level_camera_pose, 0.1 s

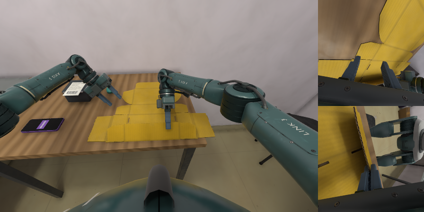R 38 435 327, 3 70 -71, 3 -71 -70, 3. L -217 409 465, 55 83 -8, 81 -51 27, 50. Base. Head 0 44. Camera 476, 0 70 72, 100 0 0
R510609332503570429503429430003 L446602366555583492581449527050 B500500500 E500500

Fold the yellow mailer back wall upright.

R510608330503578438503438422000
